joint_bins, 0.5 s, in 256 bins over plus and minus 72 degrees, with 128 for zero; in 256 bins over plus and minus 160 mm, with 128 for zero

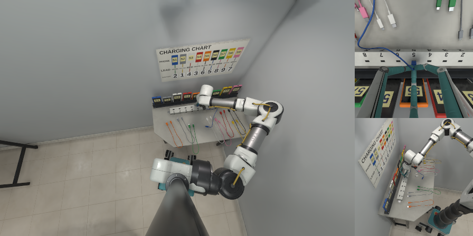R joints 97 31 -120 109 74 -57 4, 587 -63 75, 19 7 -98, 16 98 10, 0, tips 0 -7 198, 6 4 198, -4 3 198. Torso joints 450. Base. Camera 35 4 1100, 35 7 -93, 20 -98 0

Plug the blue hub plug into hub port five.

126 128 127 127 126 129 128 0 128 125 129 133 131 130 124 131 130 128 128 128 128
